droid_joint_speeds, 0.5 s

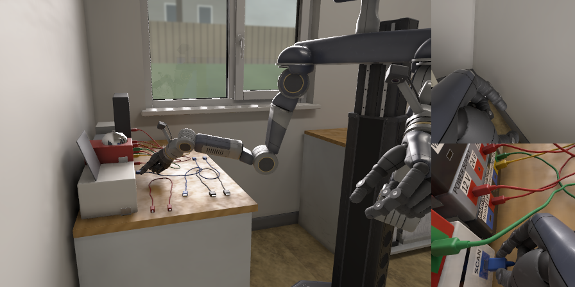R joints 53 21 -19 81 -25 -58 119, 477 -612 802, 76 -31 -57, -51 -82 -25, 2, tips 7 36 123, 16 60 126, 6 45 63, -10 43 56, -22 42 51. L joints -1 27 20 121 4 -91 47, 526 265 996, 56 -47 -68, -65 -76 -1, 18, tips 15 -24 124, 15 -71 125, 6 -43 74, -10 -40 66, -21 -39 60. Torso joints 522. Base. Camera 934 437 1175, -60 -76 -23, -79 62 0

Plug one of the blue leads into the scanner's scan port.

[0.00, 0.07, -0.03, -0.04, 0.02, -0.15, 0.06, 1.00, 0.000, 0.000, 0.000, 0.000, 0.000, 0.000, 0.000, 0.000, 0.000, 0.000, 0.000, 0.000, 0.000, 0.000, 0.000, 0.00, 0.00, 0.00, 0.00, 0.00, 0.00, 0.00, 0.81, 0.000, 0.000, 0.000, 0.000, 0.000, 0.000, 0.000, 0.000, 0.000, 0.000, 0.000, 0.000, 0.000, 0.000, 0.000, 0.000, 0.000, 0.000, 0.000]
